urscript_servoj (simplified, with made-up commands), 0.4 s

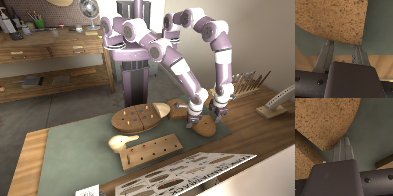R joints -29 88 9 33 5 49 -31, 533 85 40, -2 6 -100, 83 -55 -5, 0. L joints 5 73 14 64 -19 28 -93, 543 264 40, 3 15 -99, -97 25 1, 36. Torso joints 857. Base. Camera 869 -335 644, -69 32 -65, 39 92 4
right: servoj([-0.4995, 1.5337, 0.1558, 0.5829, 0.0805, 0.8584, -0.5402])
right: rq_move(255)
left: servoj([0.0831, 1.2671, 0.2455, 1.1165, -0.3278, 0.4868, -1.6190])
left: rq_move(156)
set_torso([0.857])
set_base([0.000, 0.000, 0.0000])

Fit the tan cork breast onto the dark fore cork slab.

right: servoj([-0.4767, 1.2297, 0.3576, 0.8515, 0.1316, 0.6619, -0.5118])
left: servoj([0.0199, 1.1618, 0.2663, 1.2176, -0.2869, 0.4574, -1.7068])
left: rq_move(157)
